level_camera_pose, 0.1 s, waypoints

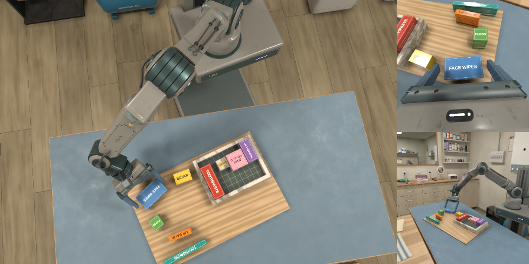R -177 1044 6, 50 71 -50, -70 0 -71, 110. Base. Camera 1105, -1 98 20, 100 1 0
R456761251550571450430500429110 B500500500

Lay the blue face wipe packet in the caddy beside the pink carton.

R456763251550571450429500429110
